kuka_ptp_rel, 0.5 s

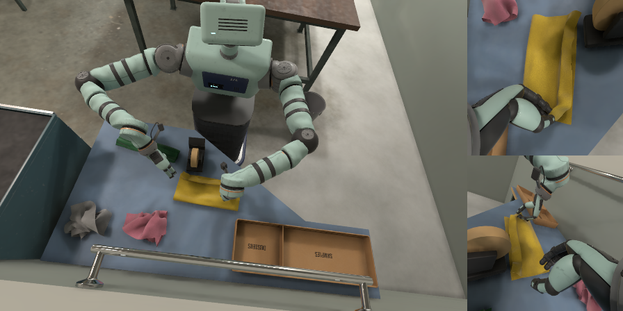R joints 65 76 -42 120 99 -60 38, 520 -158 90, -7 21 -97, 77 64 8, 27, tips 12 19 104, 18 59 105, 3 59 105. L joints 104 41 -82 77 131 -107 51, 553 101 51, -53 44 -72, -55 47 69, 0, tips 13 -34 103, 18 -47 105, 3 -47 105. Torso joints 119. Base. Camera 810 31 875, -44 5 -90, -11 99 11

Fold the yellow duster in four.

R: GRIP(27.6)
L: PTP_REL {A1 1.04, A2 -2.84, A3 -1.67, A4 -4.78, A5 3.82, A6 -3.94, A7 0.11}
L: GRIP(0.0)
